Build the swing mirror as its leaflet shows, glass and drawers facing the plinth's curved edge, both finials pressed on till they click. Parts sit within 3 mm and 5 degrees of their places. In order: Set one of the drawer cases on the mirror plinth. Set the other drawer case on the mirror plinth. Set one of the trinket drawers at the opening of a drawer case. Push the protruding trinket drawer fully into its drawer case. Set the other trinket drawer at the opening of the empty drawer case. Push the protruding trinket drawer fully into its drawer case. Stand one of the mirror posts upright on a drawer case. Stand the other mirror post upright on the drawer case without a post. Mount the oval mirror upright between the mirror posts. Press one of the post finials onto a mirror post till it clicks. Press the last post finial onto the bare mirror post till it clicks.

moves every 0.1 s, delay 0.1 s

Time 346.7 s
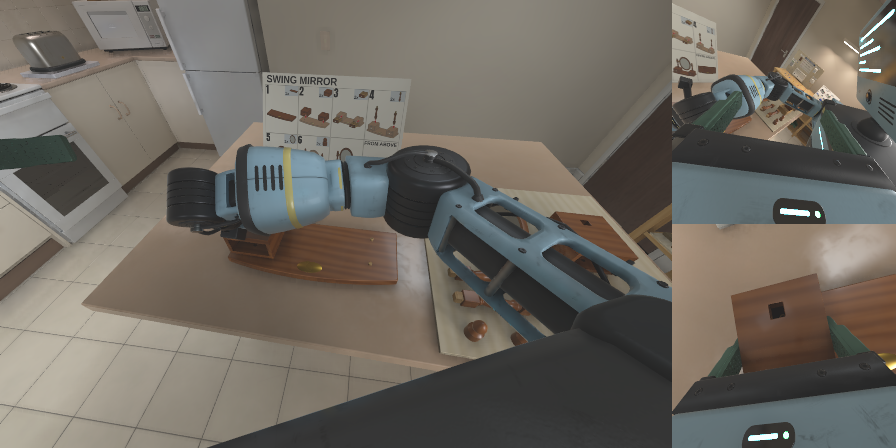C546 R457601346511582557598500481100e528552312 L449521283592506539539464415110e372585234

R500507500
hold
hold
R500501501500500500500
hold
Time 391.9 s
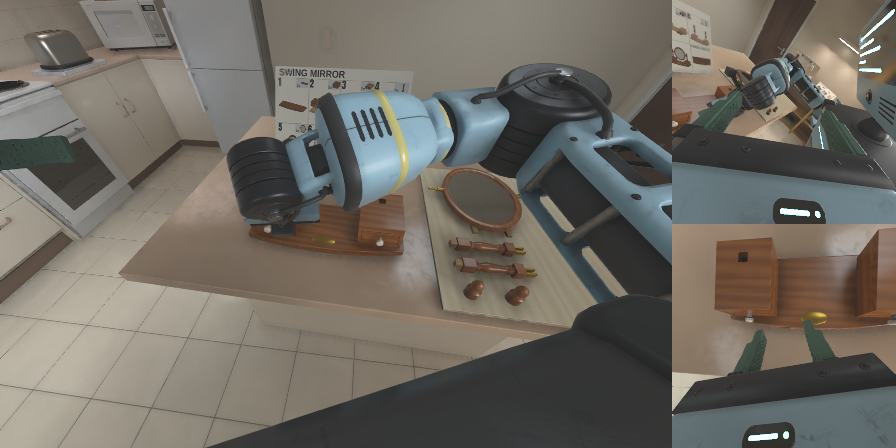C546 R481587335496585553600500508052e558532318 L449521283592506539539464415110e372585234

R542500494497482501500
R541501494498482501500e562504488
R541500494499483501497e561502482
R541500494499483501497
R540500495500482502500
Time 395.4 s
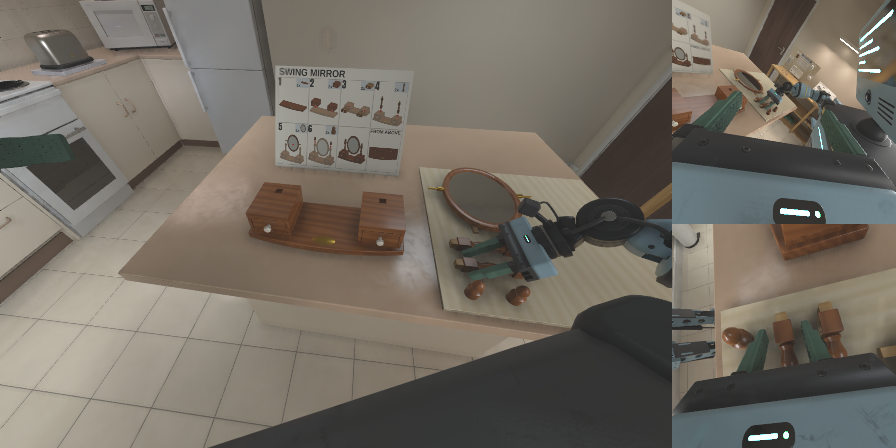C546 R572610322431571512518500598045e645551250 L449521283592506539539464415110e372584234

hold
hold
hold
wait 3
R497485501499501501500
R493470503497503501500
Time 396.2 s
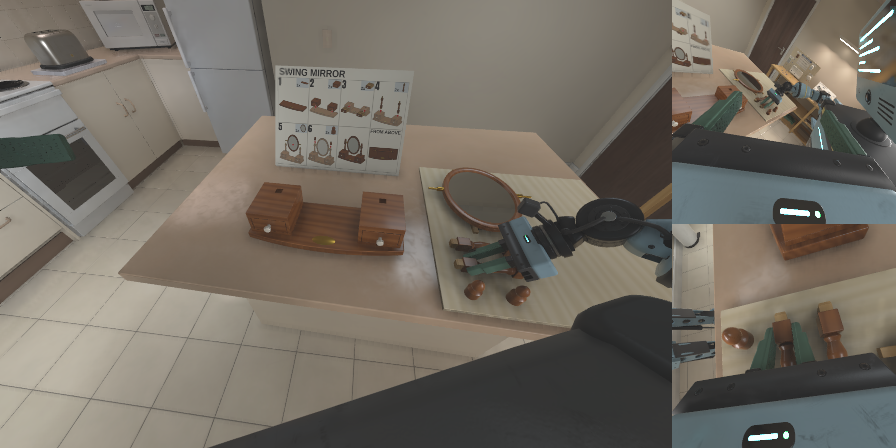C546 R572610322431571512518501598023e645551250 L449521283592506539539464415110e372584234

R483463507492508501500
R472461511487513502500
R466462514483516502500
R464465516481519503500
R464469516480521503500
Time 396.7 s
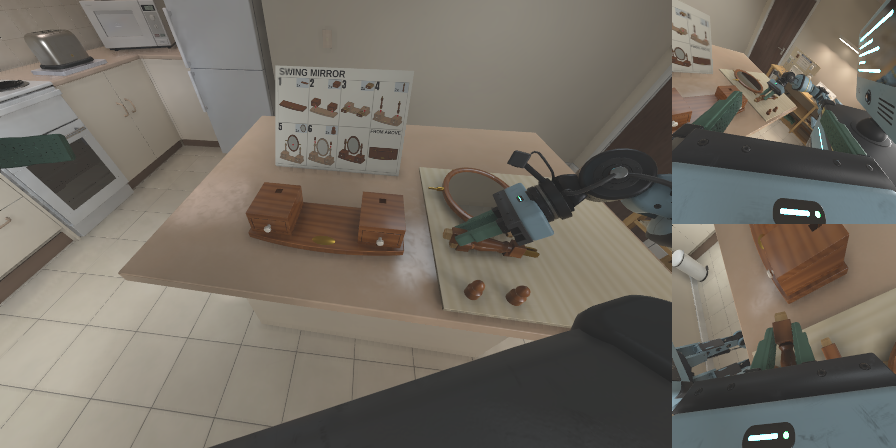C546 R559589328431571511538522590023e643549258 L449521283592506539539464415110e372584234

R465474515479522503500e487490535
R466479514479522504500e486487533
R466483514479523504500
R467488514478523504500
R467491514478522504500
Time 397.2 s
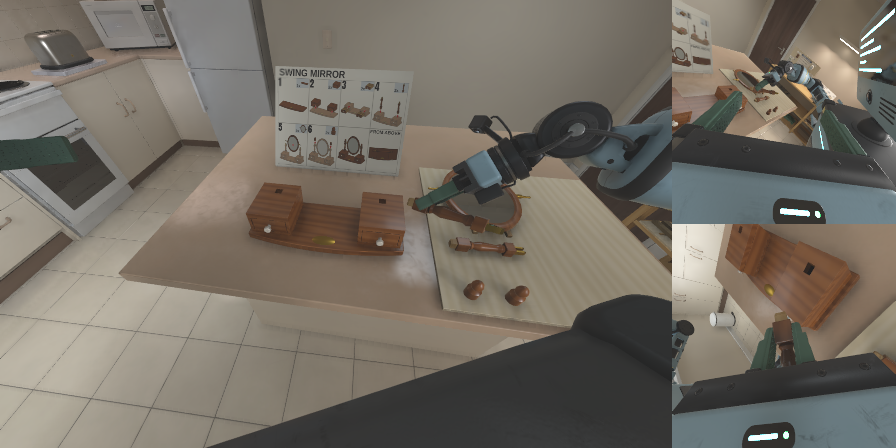C546 R540577336431571512565555552023e636543277 L449521283592506539539464415110e372585234

R467494514478522503500
R467497514478522503500
R467499514479523503500
R468499514479523503500e477487523
R468499514479522504500e475487522
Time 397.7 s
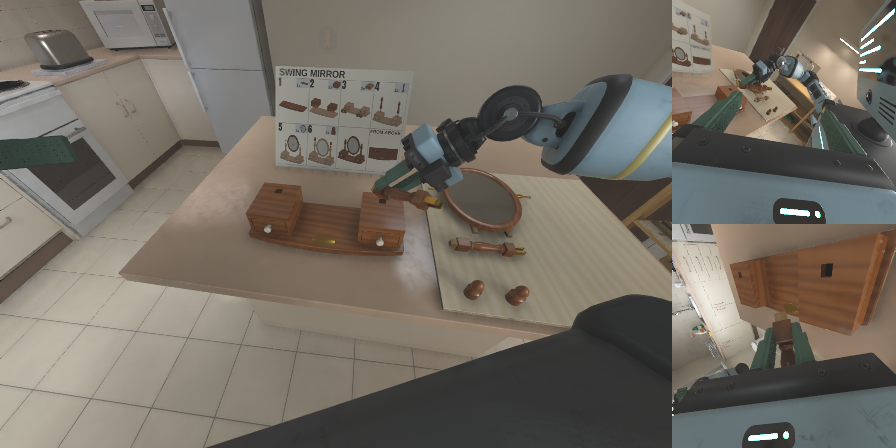C546 R521575344431571512571570496023e624538292 L449521283592506539539464415110e372585234

R467500514478522504500e474488521
R467501514478522503500
R467500514478522503500
R467500514479522503500
R467500514479523503500
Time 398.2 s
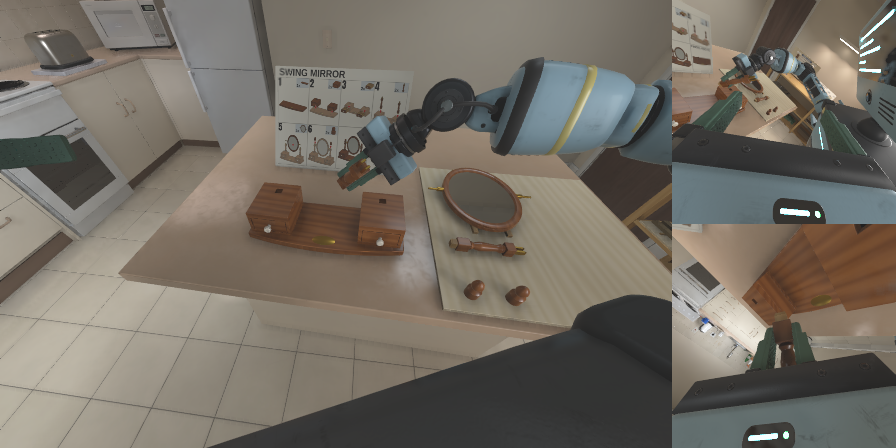C546 R503575352430571511553561441023e608531304 L449521283592506539539464415110e372585234

R467500514478523503500
R467500514478522504500
R467501514479522504500
R465502515479522503500
R462505516479521503500
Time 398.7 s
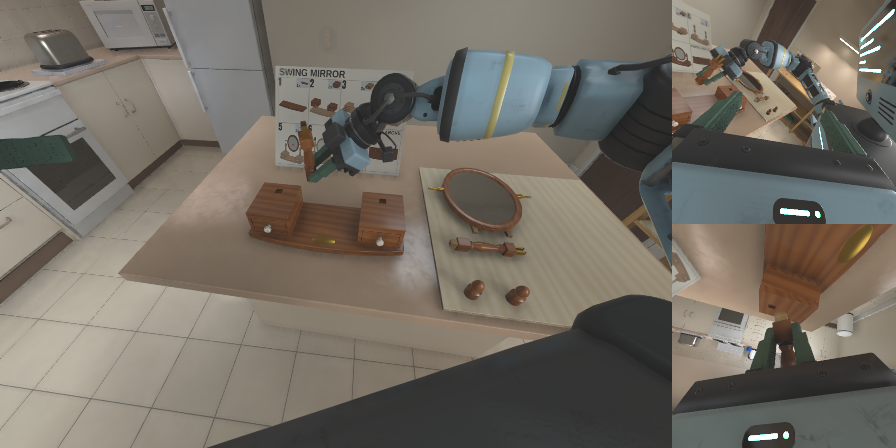C546 R485575360430571512516532406023e590527312 L449521283592506539539464415110e372585234

R459508517480521503500
R461513517483518502500
R467516514487514502500
R480520509493508502500
R493519504498503501500
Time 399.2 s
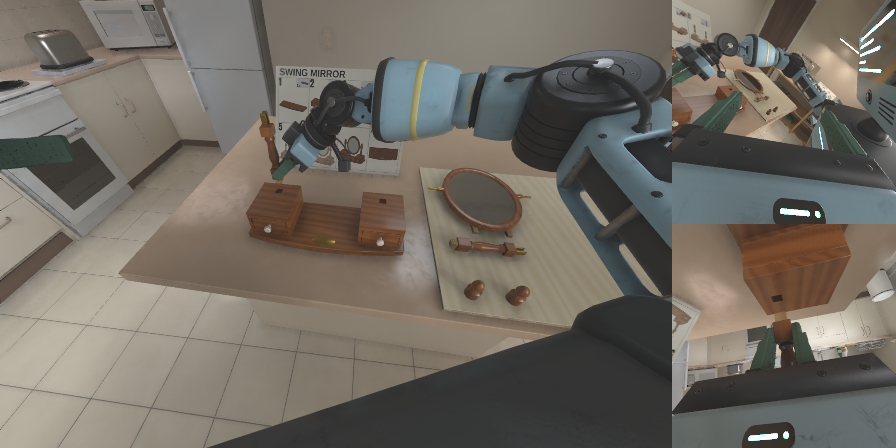C546 R467581368431571511486502401023e566530318 L449521283592506539539464415110e372585234

R499512501
R500504499500500500500
hold
hold
R501502501
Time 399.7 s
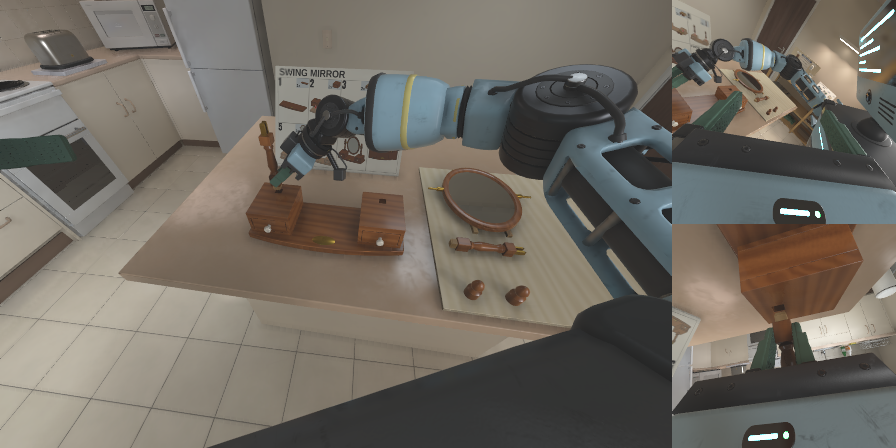C546 R464586369430571512483500402023e563533318 L449521283592506539539464415110e372585234

R501504502501501501500
R500503501
R500501500500500500500
hold
hold
R499503499
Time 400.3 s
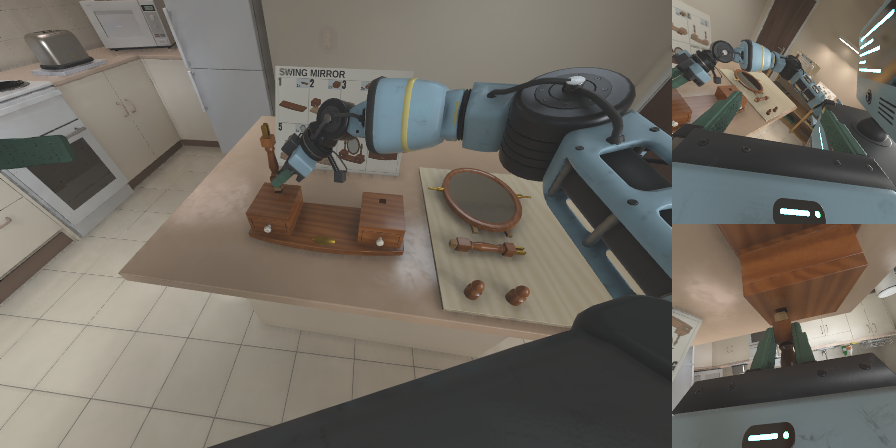C546 R465587370430570513482500402023e564533318 L449521283592506539539464415110e372585234

R499506499
R499508499500499500500
R500507500
R500508500
R500508500
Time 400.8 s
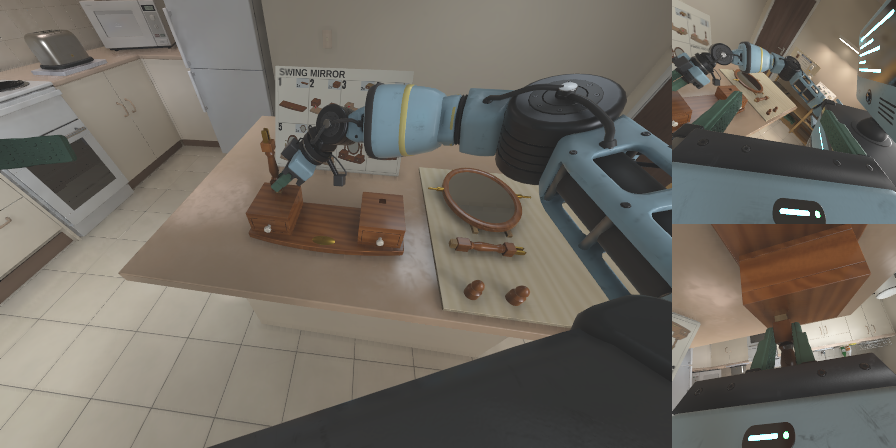C546 R464590370430570512483500401023e563535319 L449521283592506539539464415110e372585234

hold
hold
hold
R500501500500500500519
hold
hold
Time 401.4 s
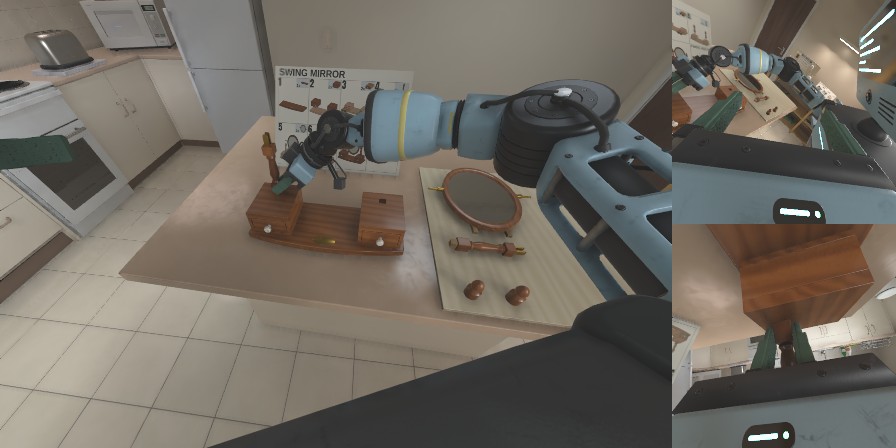C546 R464592370430570512483500401024e563536319 L449521283592506539539464415110e372585234

hold
hold
hold
R513487498
R528475495502499500500
R539472492508493499500
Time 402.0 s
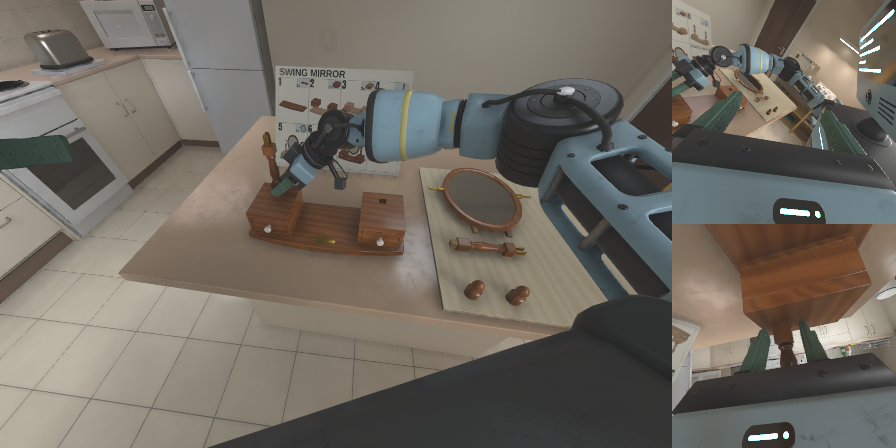C546 R466590369430570512483500401042e566535318 L449521283592506539539464415110e372585234

R544478489513486498500
R544484488518481497500
R542490488521478496500
R539494489522477496500
R537497490522478497500
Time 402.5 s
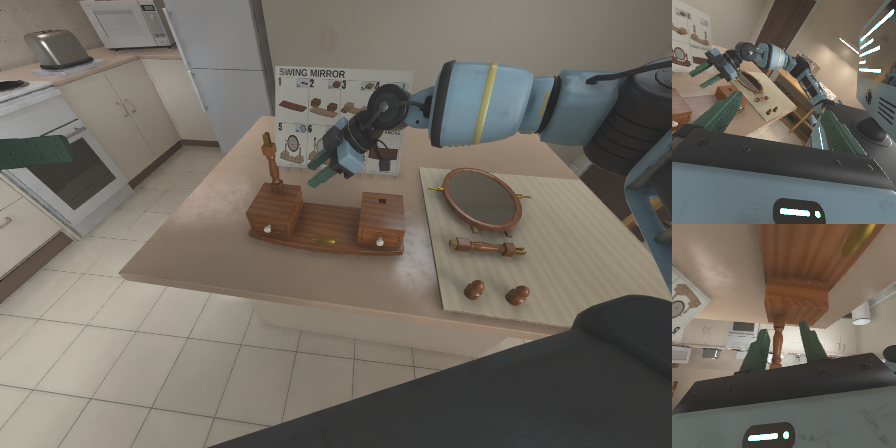C546 R487580364430570513505523403042e589529313 L449521283592506539539464415110e372585234

R535499490522478497500
R534500490522478496500
R533500490522478496500e529507484
R533500491522477496503e528508483
R534501491522477496500e527509482
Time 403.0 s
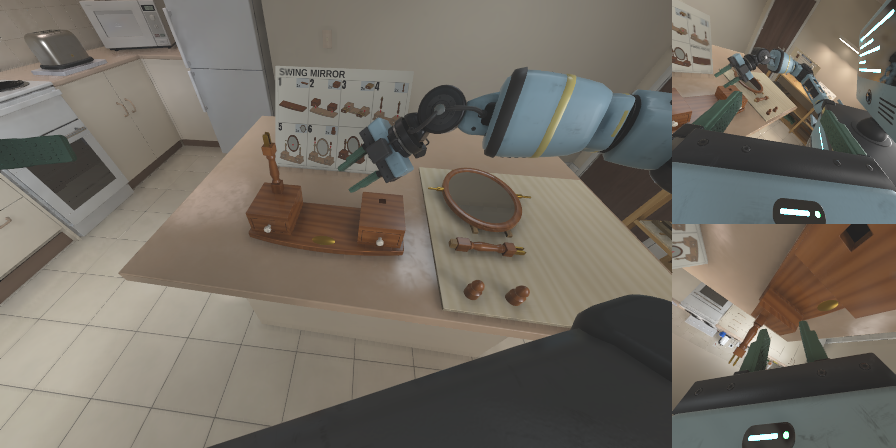C546 R506579358430570513544557431042e608534305 L449521283592506539539464415110e372585234

R534501490522478497500
R533499490522478497500
R533500490522478496500
R533501490522477496500
R534501491522477496500
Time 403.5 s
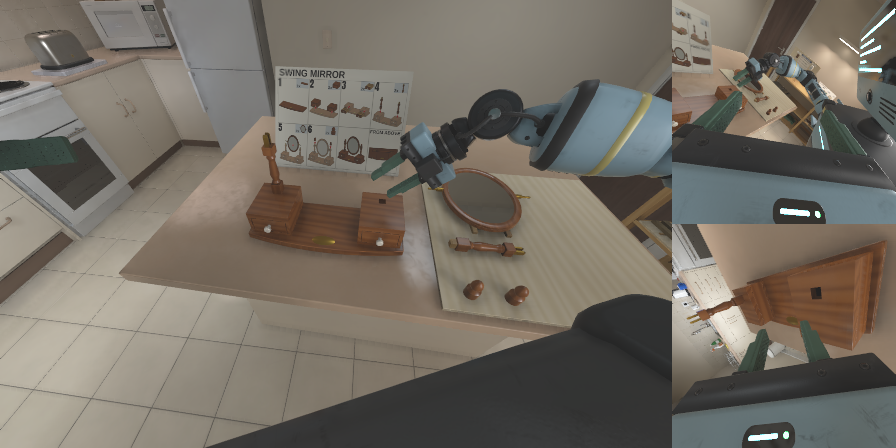C546 R527579352430570513569571489045e622540294 L449521283592506539539464415110e372585234

R534500491522478496500
R534500491522478496500
R533500490522477497500
R533501490522477497500
R534501491522478496500
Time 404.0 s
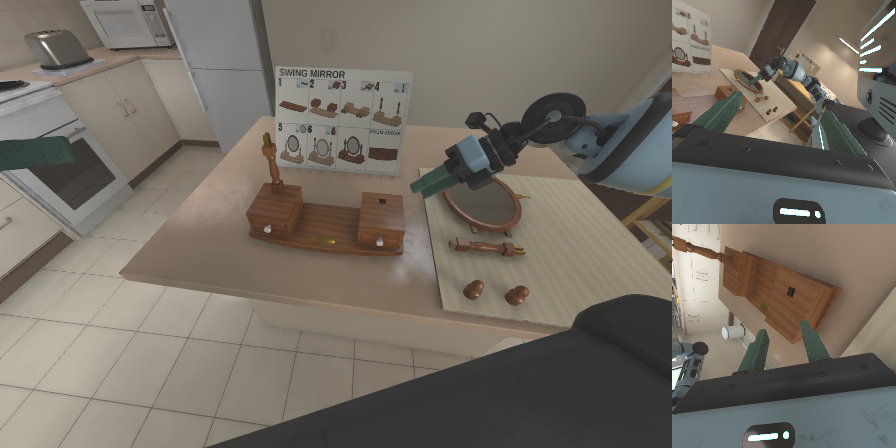C546 R545579347430570513567558547045e633544281 L449521283592506539539464415110e372585234

R534501491522478496500
R535505490522477496500
R536510489521478496500
R537519489519480497500
R537527490518482497500
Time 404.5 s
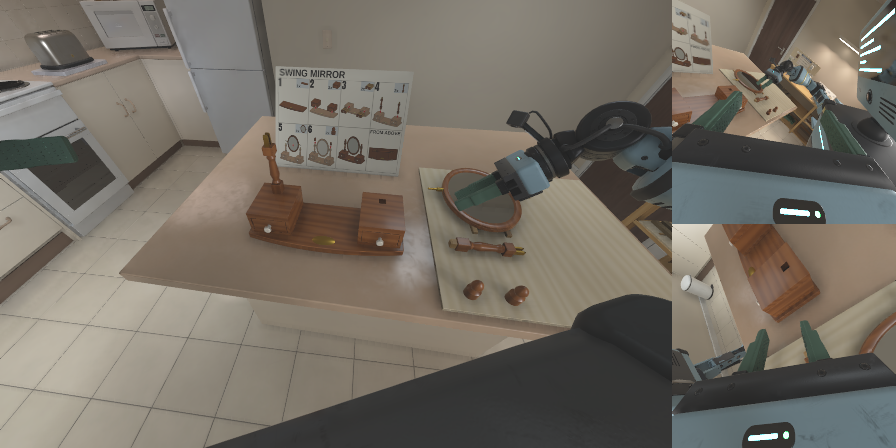C546 R564582341430570513541525588045e640547267 L449521283592506539539464415110e372585234

R535533490515484498500
R531532491512487498500
R519520495507493498500e502504490
R506507498503498499500e500503496
R500501500e499501500
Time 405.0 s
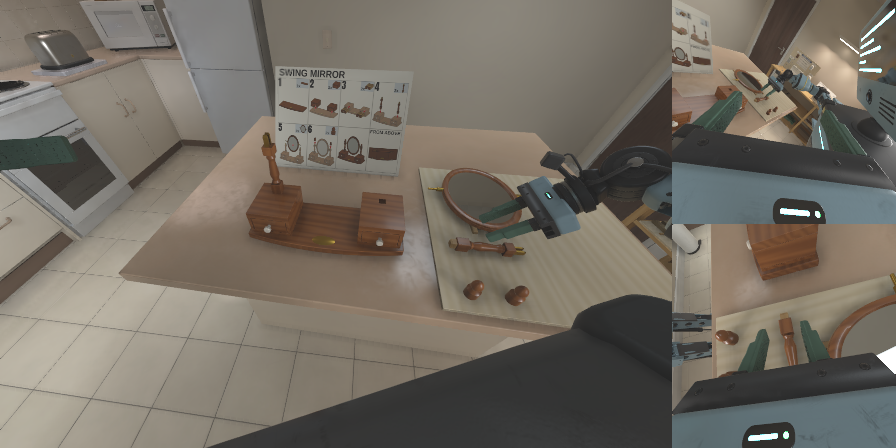C546 R581596335430570512518500598045e644548256 L449521283592506539539464415110e372585234

R499499501500500500500e499500501
hold
R500500500
R499501500
R492511501
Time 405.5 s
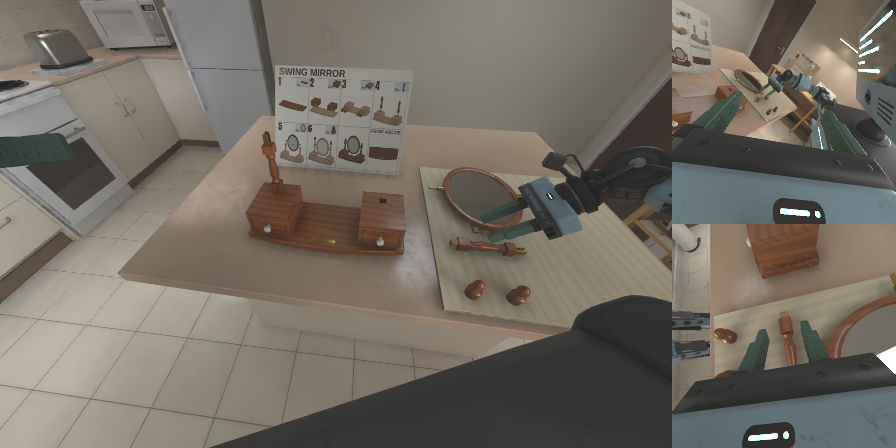C546 R581596335430570513517500598045e644548256 L449520283592506539539464415110e372584234

R486522501
R486525501
R490522501
R493519501
R495516501
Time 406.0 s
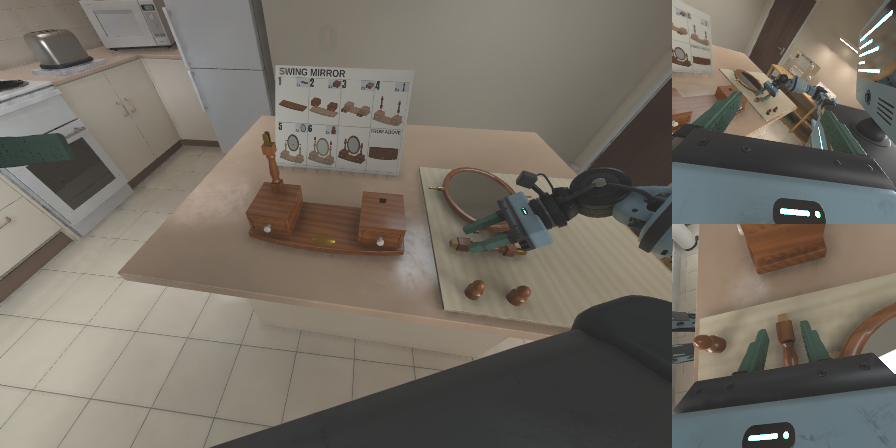C546 R576607336430571512517500599045e643549260 L449520283592506539539464415110e372584234

R497509501
R499503500499500500500
hold
R500500500
R500500500500500500467
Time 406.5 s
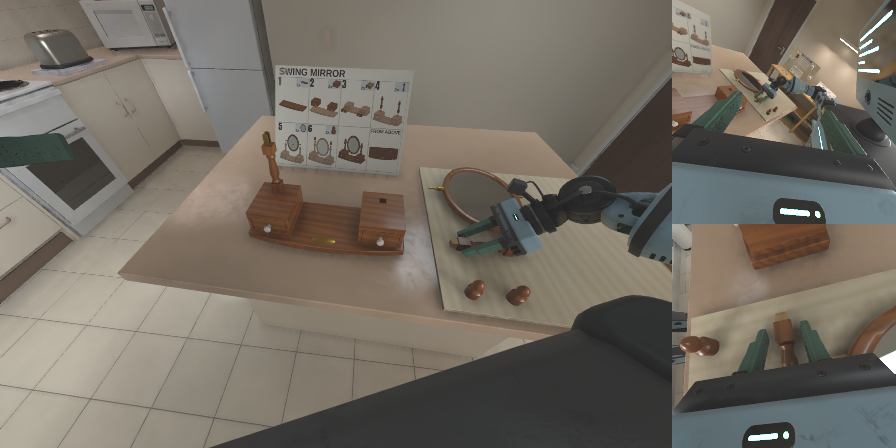C546 R574610336430571512517500599045e642549262 L449520283592506539539464415110e372584234

hold
hold
hold
hold
hold
R498485501498502500500
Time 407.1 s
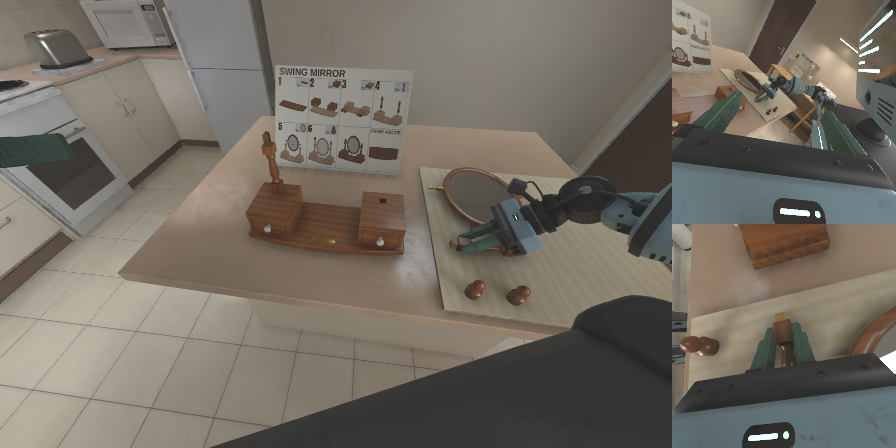C546 R574610336430571512517500599023e642549262 L449520283592506539539464415110e372584234

R495470502495505500500
R489465505488512501500
R484467508482519503500
R482470509479521503500
R484474508478522503500
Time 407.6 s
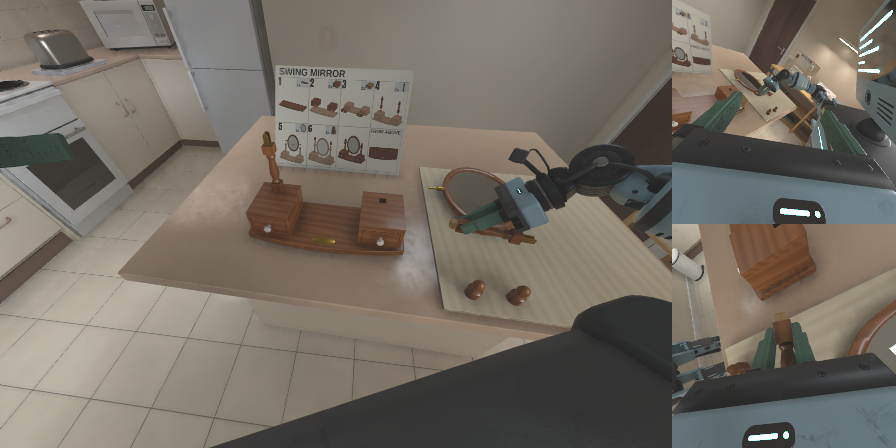C546 R569595339431571512538521590023e642548263 L449520283592506539539464415110e372584234

R485477507478522504500
R485480506479522504500e496494511
R486483507479522503500e496493512
R486486507478523503500e495495512
R486490507478523503500e495497512
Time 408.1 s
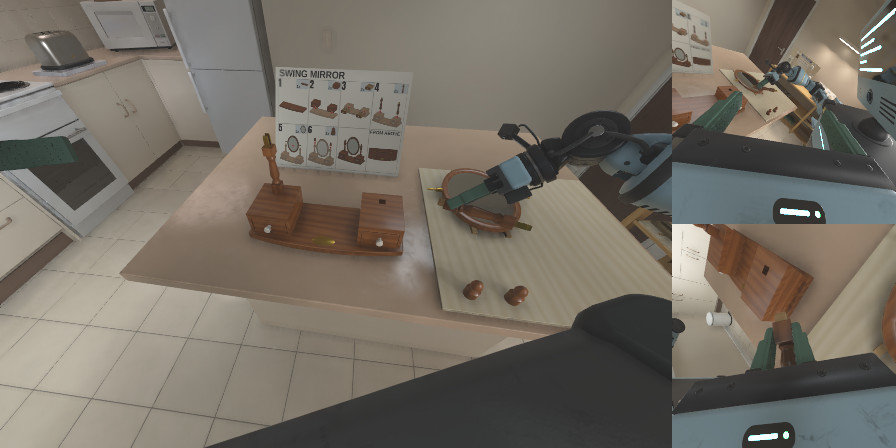C546 R561584343431571512565555552023e639547270 L449521283592506539539464415110e372585234

R486491507478522503500e494495513
R486494506478522504500
R486497506478522504500
R486498507479522503500
R486499507479522503500
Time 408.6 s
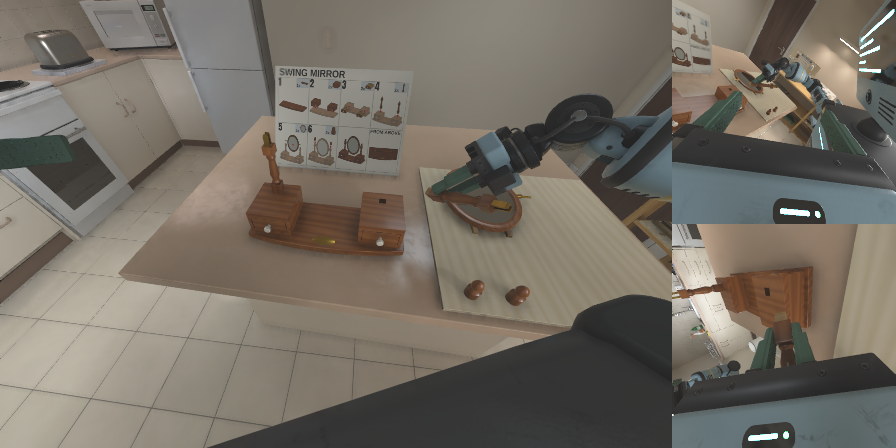C546 R553580347430571512571570496023e636544277 L449521283592506539539464415110e372585234

R486499506478522503500
R486499506478523504500
R486499507478523504500
R486500507478522503500
R486500507479522503500
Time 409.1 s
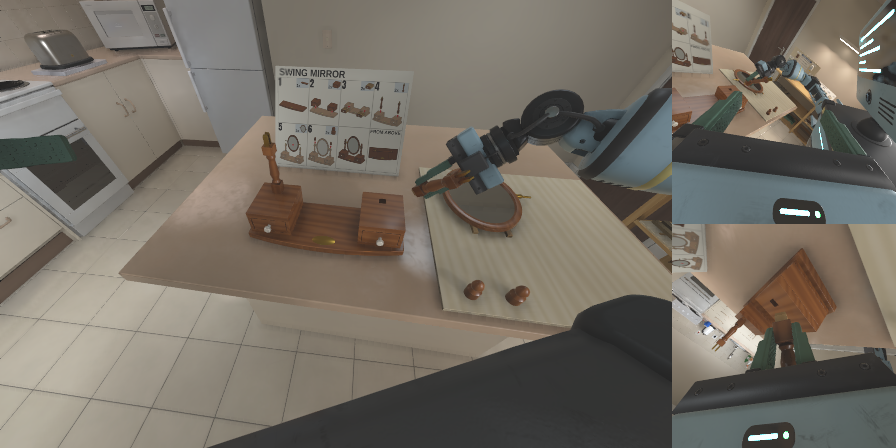C546 R545580351430571512552561441023e632543283 L449521283592506539539464415110e372585234

R486500507479522503500e492492510
R486500506478522503500
R486500506478522504500
R485501507478522504500
R484500508479522503500
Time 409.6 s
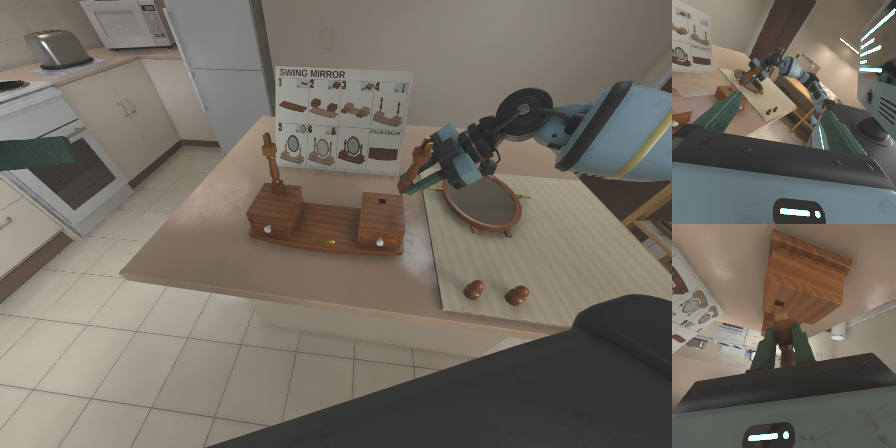C546 R538580355430571512516531406023e627540290 L449521283592506539539464415110e372585234

R481502509479522503500
R481505509481520503500
R487512506488513502500
R495517503495505501500
R499512500
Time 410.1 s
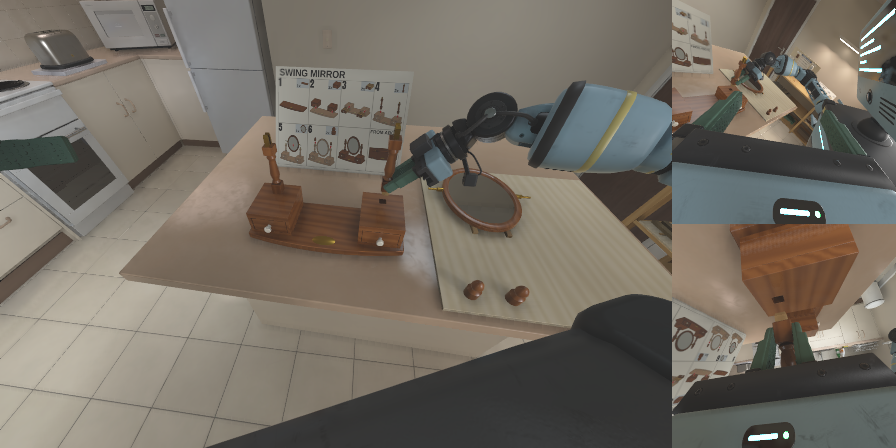C546 R529583359431571512484502401023e620538296 L449521283592506539539464415110e372585234

R500504500
R500500500500500500500
hold
R500501500
R500505500
R500509500499501500500
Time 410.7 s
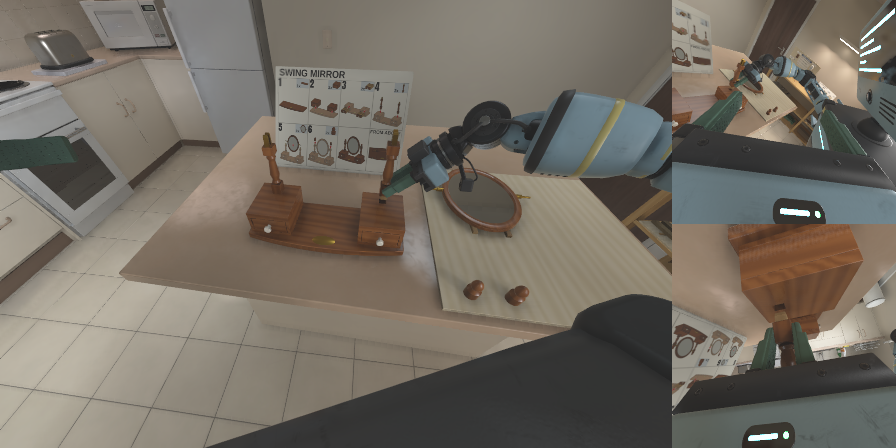C546 R529587359431571512483500401023e619539297 L449521283592506539539464415110e372585234

R500511500
R500510501500500500500
R500509501
R500509500
hold
